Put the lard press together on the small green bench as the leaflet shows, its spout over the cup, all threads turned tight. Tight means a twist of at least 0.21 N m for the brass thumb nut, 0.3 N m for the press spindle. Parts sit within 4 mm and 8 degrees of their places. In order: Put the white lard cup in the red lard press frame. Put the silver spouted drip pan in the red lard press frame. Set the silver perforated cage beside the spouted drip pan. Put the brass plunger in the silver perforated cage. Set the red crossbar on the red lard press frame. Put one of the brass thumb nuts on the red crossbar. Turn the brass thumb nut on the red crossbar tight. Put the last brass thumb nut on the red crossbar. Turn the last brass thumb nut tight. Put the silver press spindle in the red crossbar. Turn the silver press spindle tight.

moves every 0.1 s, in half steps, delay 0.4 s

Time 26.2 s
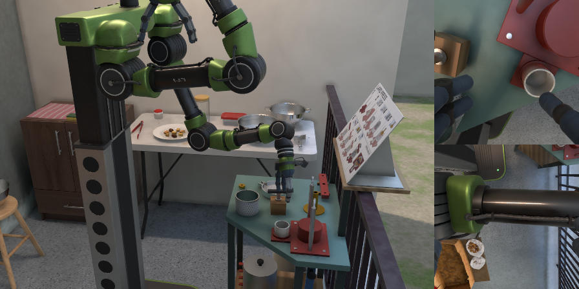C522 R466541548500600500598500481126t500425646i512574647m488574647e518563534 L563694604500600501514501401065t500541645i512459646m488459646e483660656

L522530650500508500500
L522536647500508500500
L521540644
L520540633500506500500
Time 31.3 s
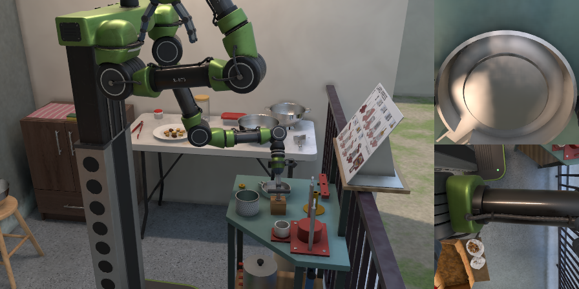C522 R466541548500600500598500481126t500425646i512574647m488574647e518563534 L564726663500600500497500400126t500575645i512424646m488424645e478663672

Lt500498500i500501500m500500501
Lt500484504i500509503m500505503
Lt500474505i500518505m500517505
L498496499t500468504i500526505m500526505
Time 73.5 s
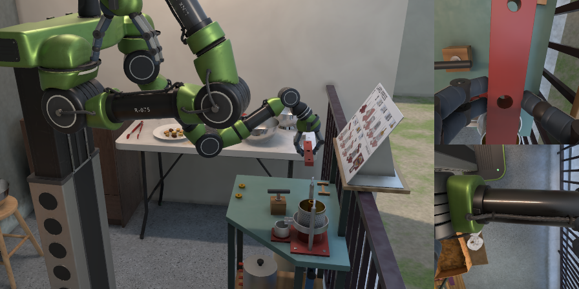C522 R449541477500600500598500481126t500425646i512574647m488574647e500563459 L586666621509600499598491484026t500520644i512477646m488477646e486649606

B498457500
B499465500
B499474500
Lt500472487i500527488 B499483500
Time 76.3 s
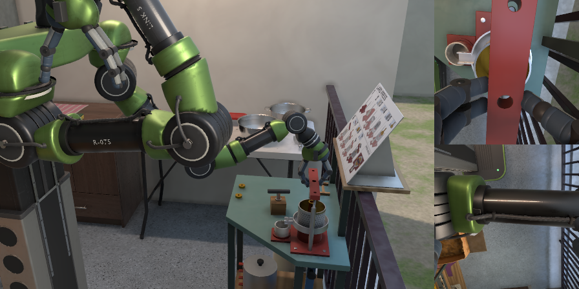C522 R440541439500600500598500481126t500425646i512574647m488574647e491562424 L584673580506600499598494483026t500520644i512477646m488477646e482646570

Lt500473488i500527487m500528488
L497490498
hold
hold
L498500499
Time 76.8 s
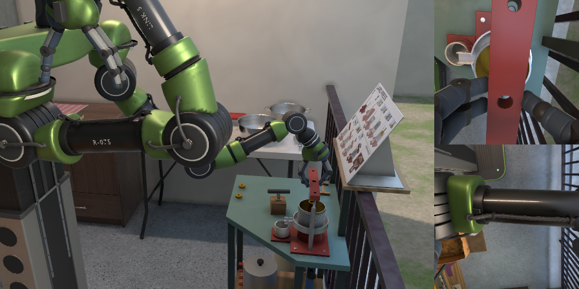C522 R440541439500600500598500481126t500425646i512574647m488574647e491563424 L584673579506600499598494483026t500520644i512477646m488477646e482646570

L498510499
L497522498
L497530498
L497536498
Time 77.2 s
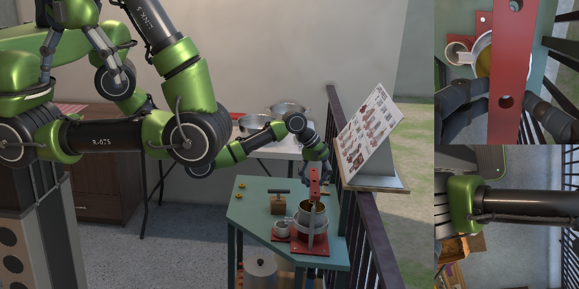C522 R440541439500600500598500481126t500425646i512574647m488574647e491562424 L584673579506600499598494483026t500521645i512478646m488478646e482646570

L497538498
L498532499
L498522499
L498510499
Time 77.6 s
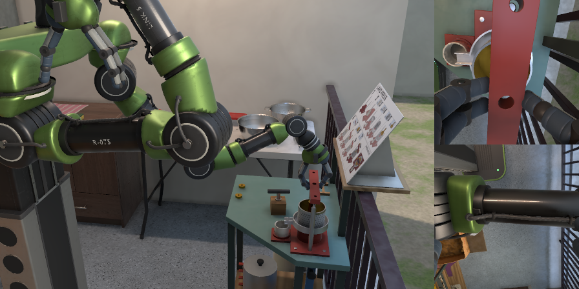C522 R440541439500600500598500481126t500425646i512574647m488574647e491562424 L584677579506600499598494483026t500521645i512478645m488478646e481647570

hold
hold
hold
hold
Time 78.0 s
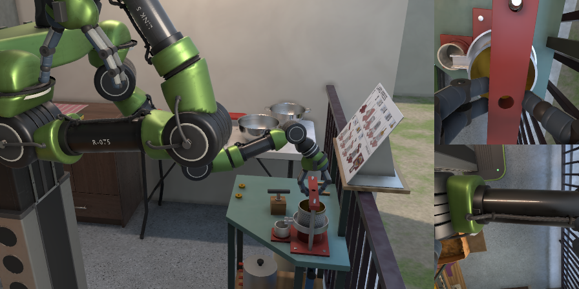C522 R440541439500600500598500481126t500425646i512574647m488574647e491563424 L584683579506600499598494483026t500521645i512478645m488478646e480648569

L498500499t500485495i500514495m500514495
Lt500501500i500501500m500501500
Lt500502500i500499500m500499500
Lt500503500i500498500m500498500
Lt500503500i500497500m500497500
Lt500507500i500494500m500495500
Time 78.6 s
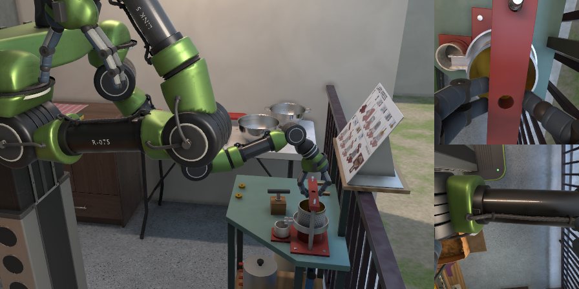C522 R439541439500600500598500481126t500425646i512574647m488574647e491563424 L584683579506600499598494484028t500521645i512476646m488477646e480648569

Lt500507500i500494500m500495500
Li500497500m500497500
hold
hold
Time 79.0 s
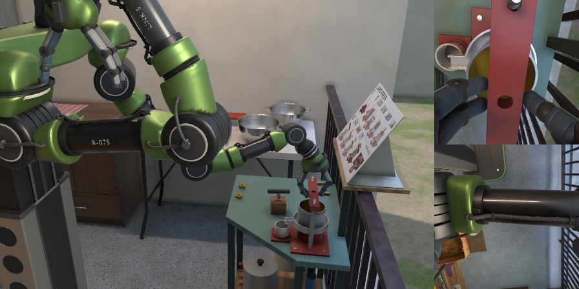C522 R440541439500600500598500481126t500425646i512574647m488574647e491563424 L584684579506600499598494483036t500526645i512473646m488473647e480648569

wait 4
L497490500
L497476500
L492456507
L485436519500498500500
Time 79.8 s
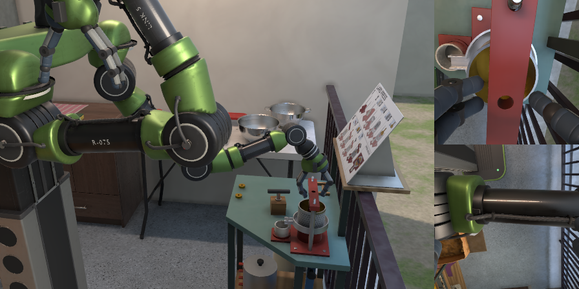C522 R440541439500600500598500481126t500425646i512574647m488574647e491563424 L584684579506600499598494483044t500531645i512469646m488470647e480648569

L471434545500494500500
L453442575500490500500
L438462601500488503500
L430482615500486503500
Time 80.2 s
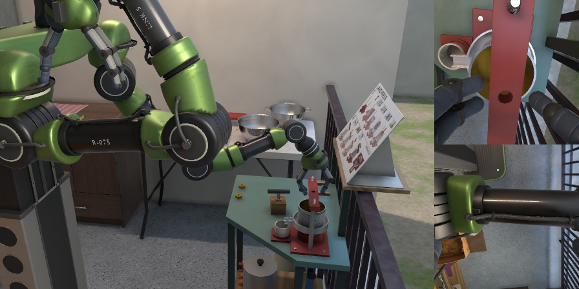C522 R440541439500600500598500481126t500425646i512574647m488574647e491563424 L584679580506600499598494484044t500531645i512469646m488470647e481647570

L427500620500486503500
L425514622500486503500
L425524622500486503500
L427530623500484503500
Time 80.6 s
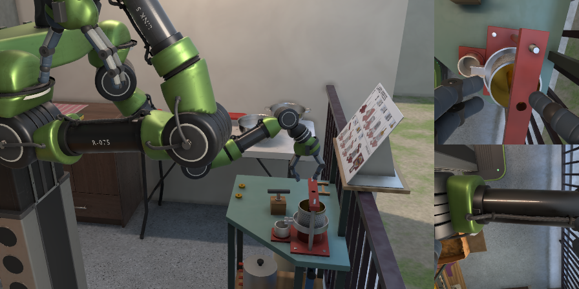C522 R439541439500600500598500481126t500425646i512574647m488574647e491563424 L576671593506600499599494489044t500531645i512469646m488470647e478649575

L427536620500484503500
L427540620500484503500
L428544618500486503500
L428548618502486501500
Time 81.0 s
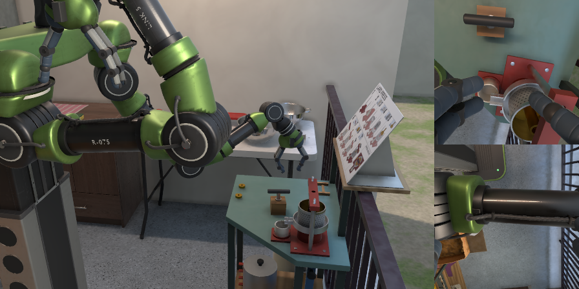C522 R440541439500600500598500481126t500425646i512574647m488574647e491563424 L565675613504600499600496497044t500531645i512469646m488470647e471652581

L429550617502486501500
L430554615502486501500
L431556614500486503500
L430560612500486503500
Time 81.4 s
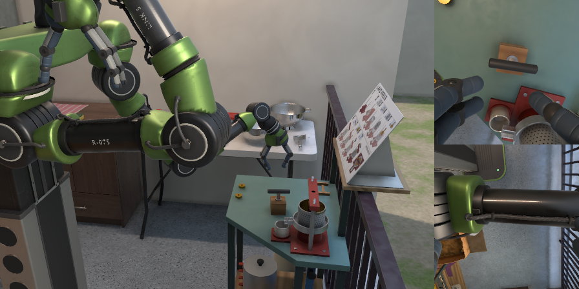C522 R440541439500600500598500481126t500425646i512574647m488574647e491563424 L554681632503600500600497505044t500531645i512469646m488470647e465653587

L431562611500486503500
L432566609502486501500
L435570606502486501500
L436576604502486501500
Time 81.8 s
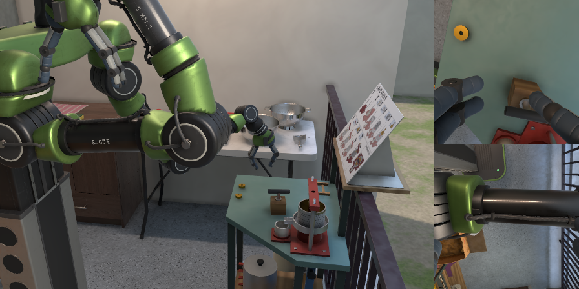C522 R440541439500600500598500481126t500425646i512574647m488574647e491563424 L543691650502600500599498513044t500531645i512469646m488470647e461654593

L439582597502488501500
L446586587502490501500
L456580567500492500500
L469568544
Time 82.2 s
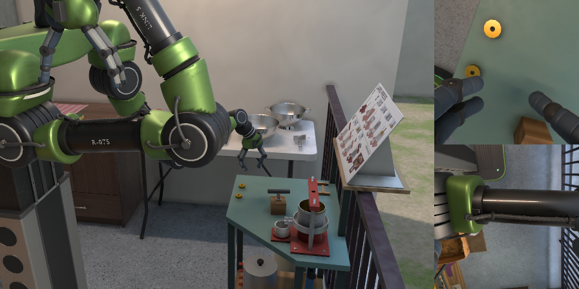C522 R440541439500600500598500481126t500425646i512574647m488574647e491563424 L533702667501600500598499520044t500531645i512469646m488470647e458652599

L483546522
hold
L496508502
hold
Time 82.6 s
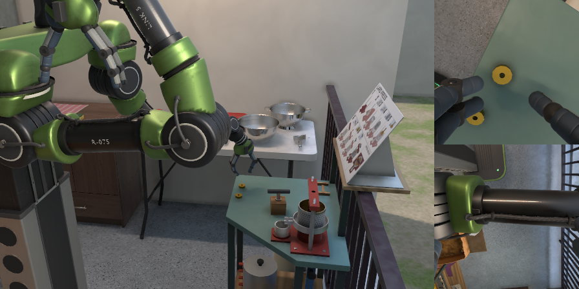C522 R440541439500600500598500481126t500425646i512574647m488574647e491563424 L526715679500600499597500525044t500531645i512469646m488470647e457648606

hold
hold
hold
hold
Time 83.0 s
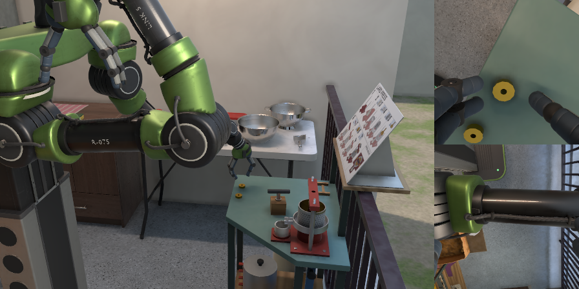C522 R440541439500600500598500481126t500425646i512574647m488574647e491563424 L525718681500600500597500525044t500531645i512469646m488470647e458647607

hold
L500498497
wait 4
L497506490
L499518482502498501500
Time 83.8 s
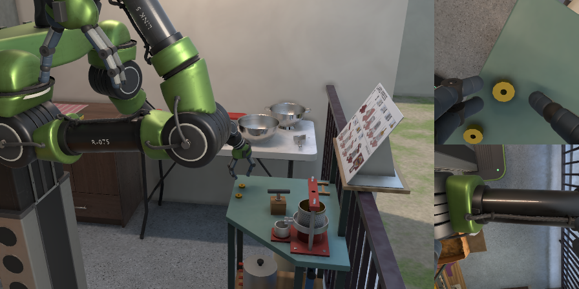C522 R440541439500600500598500481126t500425646i512574647m488574647e491563424 L525719680500600500597500525044t500531645i512469646m488470647e458647607

L501536476
L501550476
L500550483
L498544489
L498526496
hold
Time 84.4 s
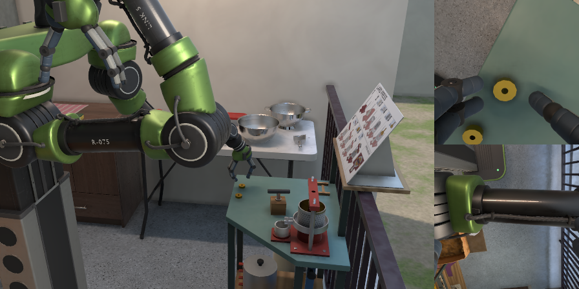C522 R440541439500600500598500481126t500425646i512574647m488574647e491563424 L526722678500600500597500526044t500531645i512469646m488470647e458648606

L498502499
hold
hold
Lt500497501i500503501m500504500
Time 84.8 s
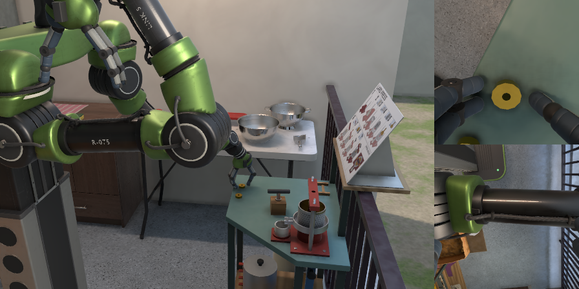C522 R440541439500600500598500481126t500425646i512574647m488574647e491563424 L526729677500600500596500526044t500531645i512469646m488470647e458648606

Lt500496501i500504501m500505500
Lt500496500i500504500m500505500
Lt500495500i500505500m500505500
Lt500494500i500505500m500505500
Li500505500m500505500
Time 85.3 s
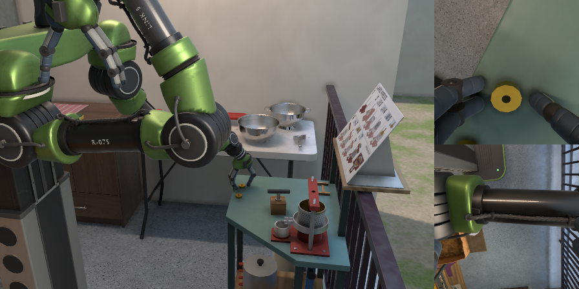C522 R440541439500600500598500481126t500425646i512574647m488574647e491563424 L526729677500600500596500526041t500529645i512471647m488472647e458648606

Lt500495500i500505500m500505500
Lt500494500i500505500m500505500
Lt500497500i500505500m500505500
Lt500500499i500505500m500501500
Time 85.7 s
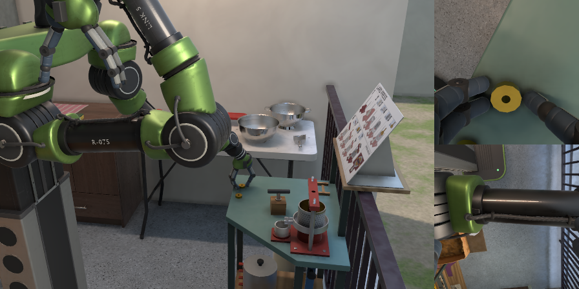C522 R440541439500600500598500481126t500425646i512574647m488574647e491563424 L526729677500600500596500526029t500523646i512476647m488478647e458648606

Li500502500
Lt500493498i500503499m500505498
Lt500488497i500505498m500508498
hold
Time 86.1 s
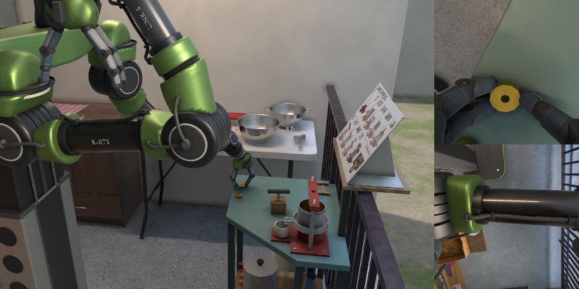C522 R440541439500600500598500481126t500425646i512574647m488574647e491563424 L526729677500600500596500526022t500520646i512481647m488481647e458648606

L497494498i500506498m500508498
L498484499m500509497
L501470496
L513448480500504500500
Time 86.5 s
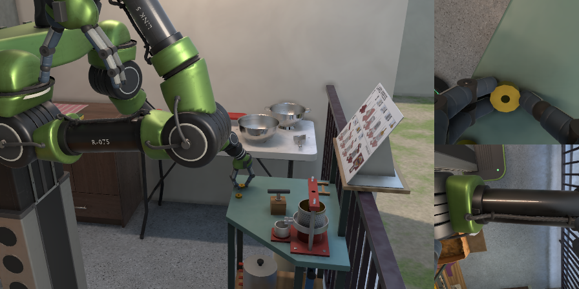C522 R440541439500600500598500481126t500425646i512574647m488574647e491563424 L526729677500600500596500526020t500519645i512482647m488481647e458648606

L529432459500510500500
L547420435500516500500
L560414418500520500500
L569412406499524502500i500508497
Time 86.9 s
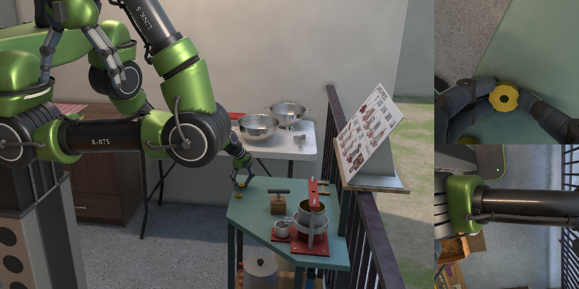C522 R440541439500600500598500481126t500425646i512574647m488574647e491563424 L526727676500600500596500526020t500518645i512481647m488481647e458649605

L572412402499524502500t500489496i500509496m500510496
L575414401499526502500t500488496i500510497m500511496
L573416400499526502500i500509497
L575416398500526500500
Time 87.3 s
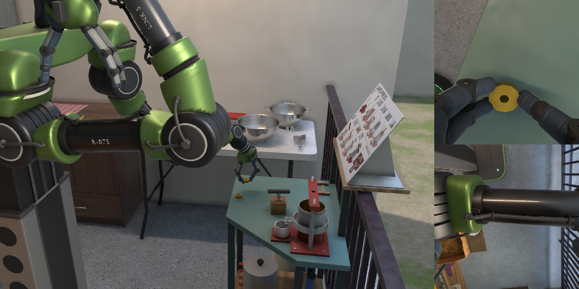C522 R440541439500600500598500481126t500425646i512574647m488574647e491563424 L533715667500600501598500518020t500518645i512482647m488481647e459652598

L575416398500526500500
L576418397500526500500
L577420398499526502500
L577422395499526502500
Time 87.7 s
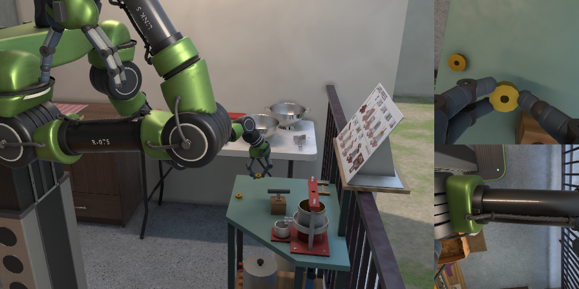C522 R440541439500600500598500481126t500425646i512574647m488574647e491563424 L545702652499600500600501504019t500518645i512482646m488482647e463652594

L577422395499526502500
L578422394500526500500
L578424394500526500500t500492498i500506498m500508498
L578426394500526500500
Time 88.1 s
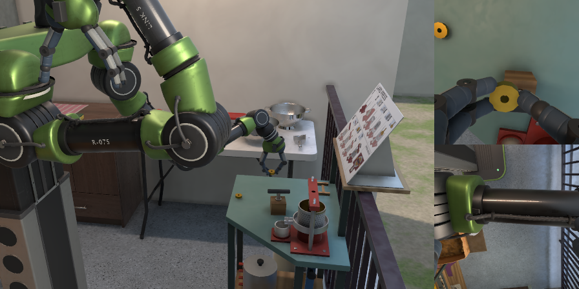C522 R440541439500600500598500481126t500425646i512574647m488574647e491563424 L558690636498600501599502490019t500518645i512482646m488482647e471649590

L578428394499526502500t500492497
L579434396500526500500t500491497m500508497
L572442402500526500500
L559460419498520499500
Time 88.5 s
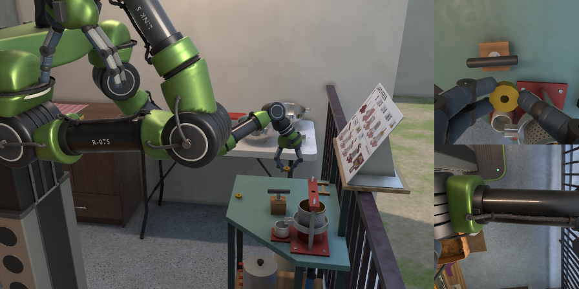C522 R440541439500600500598500481126t500425646i512574647m488574647e491563424 L570678619498600501597502476020t500519646i512482646m488481647e480644586

L540476440498514499500
L523490467498508499500
hold
L501498496
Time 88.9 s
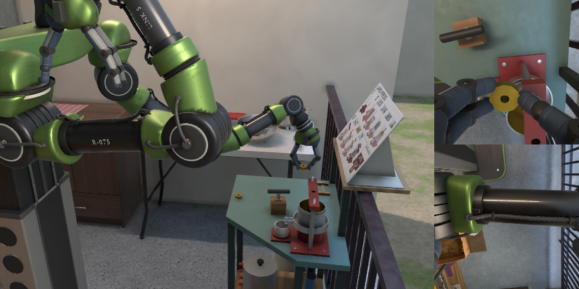C522 R440541439500600500598500481126t500425646i512574647m488574647e491563424 L583669603497600502593503463020t500519646i512482646m488481647e490636582

hold
hold
hold
L499508502
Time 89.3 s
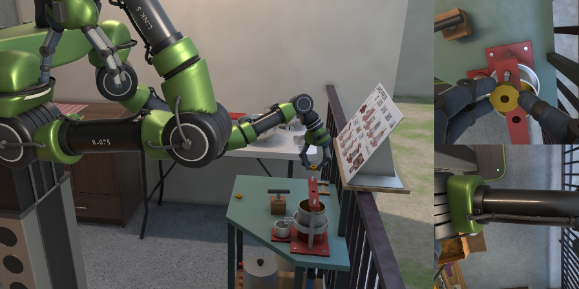C522 R440541439500600500598500481126t500425646i512574647m488574647e491563424 L587667598498600501591503458020t500519646i512482646m488481647e492634581

L499520504
L498530506
L498534506
L498530503
L497524500
L497514498
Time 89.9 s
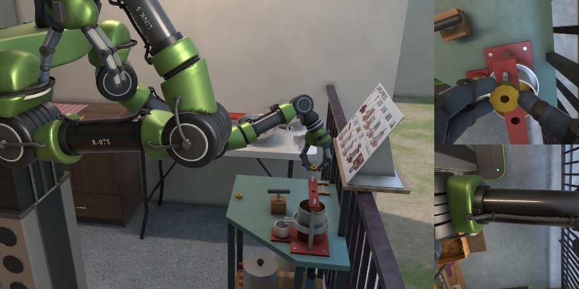C522 R440541439500600500598500481126t500425646i512574647m488574647e491563424 L587669598498600501591502458020t500519646i512482646m488481647e492634581

L498506496
L497500498
L496500499
L496500502
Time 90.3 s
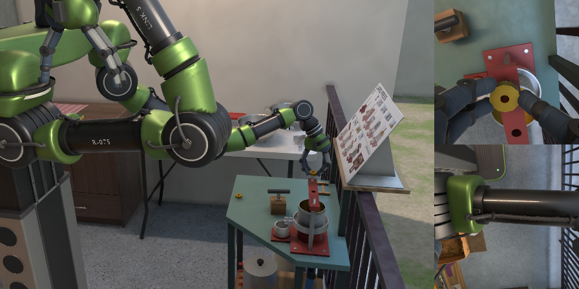C522 R440541439500600500598500481126t500425646i512574647m488574647e491563424 L587674599498600501591502458020t500519646i512482646m488481647e491635581

hold
L499500502
L500500500
L500504497
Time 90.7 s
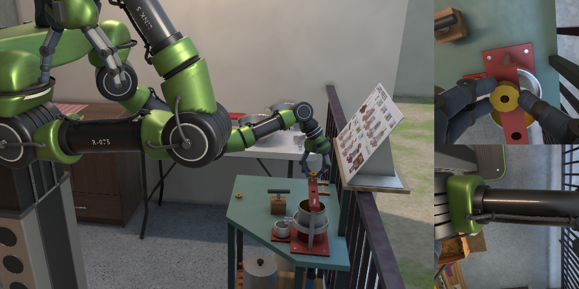C522 R440541439500600500598500481126t500425646i512574647m488574647e491563424 L587674599498600501591502458020t500519646i512482646m488481647e491636581

L497508498
L497512498
L496514499
hold
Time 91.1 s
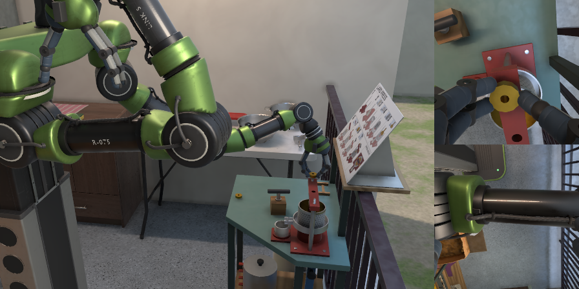C522 R440541439500600500598500481126t500425646i512574647m488574647e491563424 L588675599498600501591502458020t500519646i512482646m488481647e491635581

hold
hold
hold
hold
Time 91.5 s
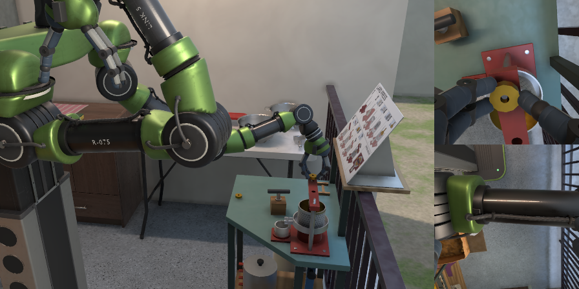C522 R440541439500600500598500481126t500425646i512574647m488574647e491563424 L587677599498600501591502458020t500519646i512482646m488481647e491636581

hold
hold
L496500499
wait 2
Lt500494498i500505498m500506498
L497500500500500497500t500498499i500502499m500502499
Lt500501500i500499500m500499500
Lt500502500i500498500m500498500
L497498500498500499500t500503500i500496500m500497500
L499498504497500498500t500504500i500495500m500496500
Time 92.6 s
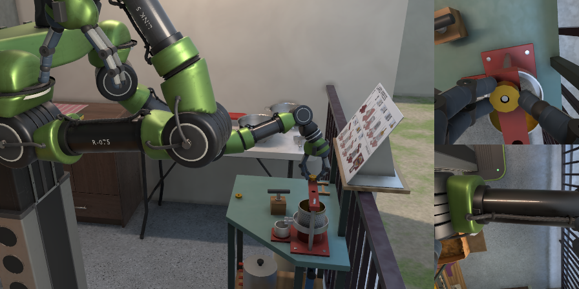C522 R440541439500600500598500481126t500425646i512574647m488574647e491563424 L587677599498600501591502458021t500519646i512482646m488481647e490636581

L510496530t500504500m500496500
L516494555
L492494544m500499500
L461494508
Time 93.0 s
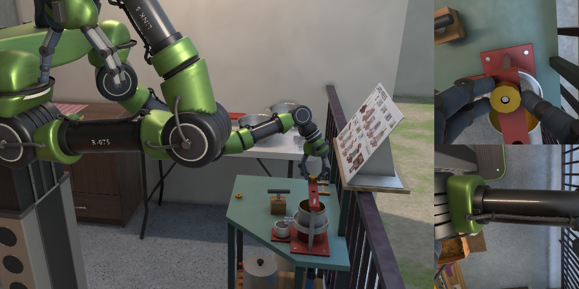C522 R440541439500600500598500481126t500425646i512574647m488574647e491563424 L587678599499600500591501458027t500523646i512478646m488478647e490637581

L445498453
L453496417
L488498410
L518500430t500491498
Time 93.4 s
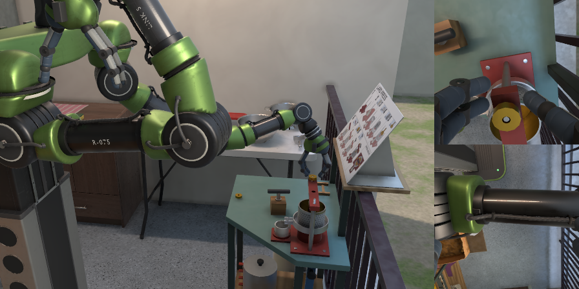C522 R440541439500600500598500481126t500425646i512574647m488574647e491563424 L587677605500600499591500458032t500525646i512476646m488476647e490635584

L551496489t500494499
L561498542t500498500
L544500581
L513500592t500501500i500508499
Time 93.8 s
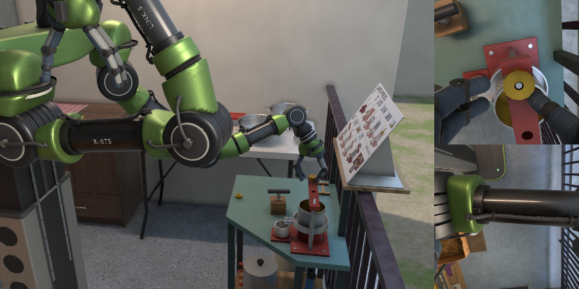C522 R440541439500600500598500481126t500425646i512574647m488574647e491563424 L584677594500600500591500458034t500527646i512476646m488476647e486641578

L476500562i500509499m500505499
L445500513i500503500m500508499
L435498453m500503499
L446494416i500499500m500501500
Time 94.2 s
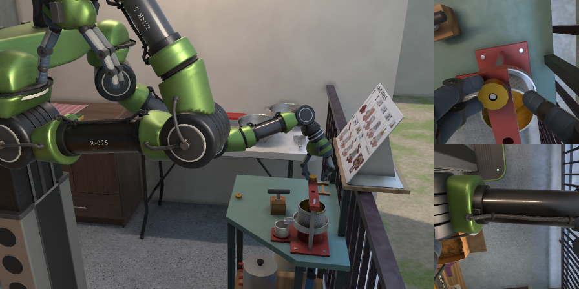C522 R439541438500600500598500481126t500425646i512574647m488574647e491563424 L591677602500600500591500458036t500525646i512474647m488470648e493632583

L484496412
L518498433t500491499m500499500
L552496491
L565498544t500498500
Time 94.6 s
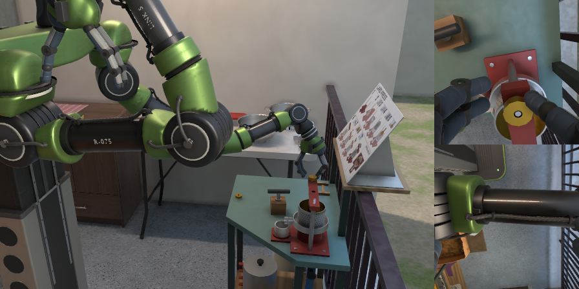C522 R440541439500600500598500481126t500425646i512574647m488574647e491563424 L584677601501600500591499459039t500533647i512477647m488477646e487640581

L544500581
L514500591t500501500i500508499
L474498561i500509499
L443500512i500503500m500508499
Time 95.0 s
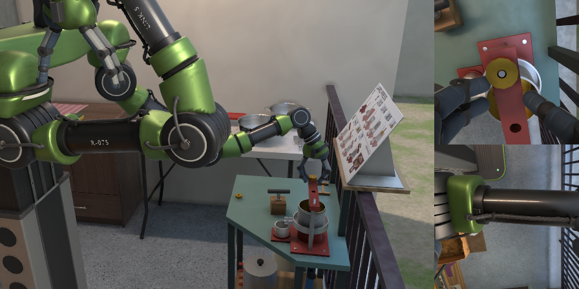C522 R439541438500600500598500481126t500425646i512574647m488574647e491563424 L588677594500600500591500458035t500524646i512469648m488476646e490636579

L434498455m500503500
L447496417i500499500m500501500
L486496412
L518498433t500491498
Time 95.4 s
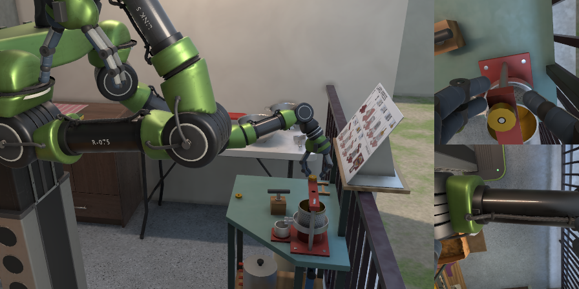C522 R440541439500600500598500481126t500425646i512574647m488574647e491563424 L588678605500600499591500458032t500525646i512477647m488475647e491635584

L552496491
L563498543t500499500
L544500581
L514500591i500508499
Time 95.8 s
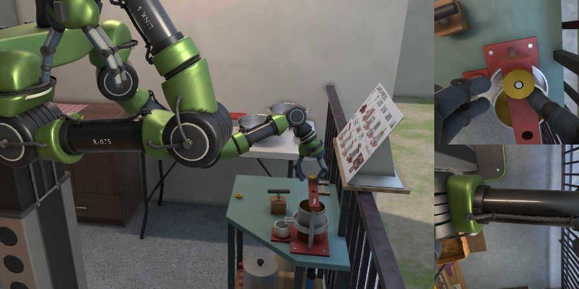C522 R439541439500600500598500481126t500425646i512574647m488574647e491563424 L584677594500600500591500458033t500526646i512476647m488476647e486641578

L474500561i500509498
L443500512i500503500m500508499
L434498455m500503500
L447496417i500499500m500501500
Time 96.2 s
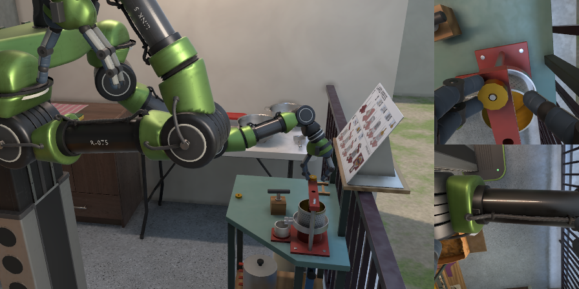C522 R439541438500600500598500481126t500425646i512574647m488574647e491563424 L591677602500600500591500458036t500525646i512474647m488470648e493632583

L485496414
L518498433t500491498
L552496491
L563498543t500499500
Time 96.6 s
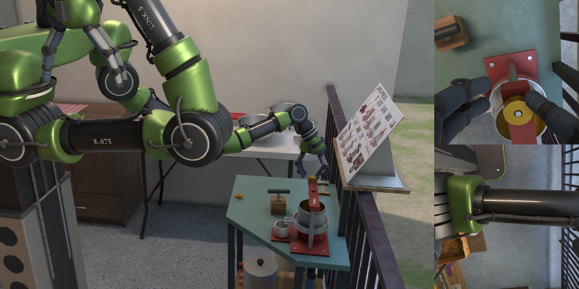C522 R440541439500600500598500481126t500425646i512574647m488574647e491563424 L584677601501600500591499459039t500533647i512477647m488477647e487640581

L544500581
L514500591i500508499
L474500561i500509499
L443500512i500503500m500508499
